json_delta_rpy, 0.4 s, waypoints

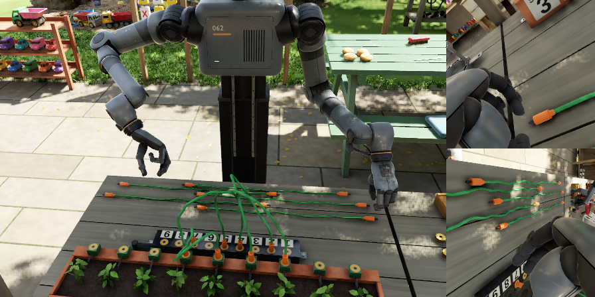R 421 -262 159, 65 4 -76, -31 92 -22, 30, tips 17 24 124, 26 70 125, 6 70 125, -13 40 67. L 407 444 50, 0 0 -100, -99 -16 0, 12, tips 17 -27 108, 26 -66 109, 6 -44 75, -13 -40 66. Base. Camera 1343 85 879, -82 -10 -56, -10 99 -4

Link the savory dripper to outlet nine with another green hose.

{"right": {"position": {"x": 0.6, "y": 0.2, "z": -0.3}, "thumb": {"thumb_x": 0.1, "thumb_y": 0.0, "thumb_z": 0.0}, "index": {"index_x": -0.2, "index_y": -0.4, "index_z": 0.0}, "middle": {"middle_x": 0.0, "middle_y": -0.4, "middle_z": 0.0}, "ring": {"ring_x": 0.0, "ring_y": 0.0, "ring_z": 0.1}}, "left": {"position": {"x": 24.1, "y": -14.4, "z": -53.2}, "rotation": {"roll": -0.4, "pitch": 0.1, "yaw": -0.5}, "thumb": {"thumb_x": 0.2, "thumb_y": 0.2, "thumb_z": -0.5}, "index": {"index_x": -0.1, "index_y": 0.0, "index_z": -0.2}, "middle": {"middle_x": 0.0, "middle_y": 0.0, "middle_z": -0.1}, "ring": {"ring_x": -0.2, "ring_y": -0.8, "ring_z": -0.4}}, "base": {"forward": 0.1, "left": 0.0, "turn_left": 0.0}}
